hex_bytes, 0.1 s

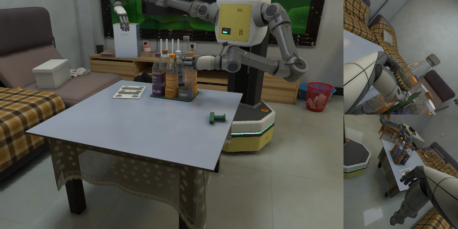R -333 215 2007, 2 100 2, 43 1 -90, 99, tips 9 -7 133, 25 109 135, 6 109 135, -12 109 131. L 77 298 1377, -64 9 77, 77 0 64, 54, tips 12 -13 134, 25 -84 136, 7 -84 135, -11 -84 131. Base. Camera 1022, 0 40 92, 100 0 0

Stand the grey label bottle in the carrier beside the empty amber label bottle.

8008008008008008000A480080080080080080080080080080080080079F81A8417F382D7FE9E3800800800800800800800800800800800800800800800
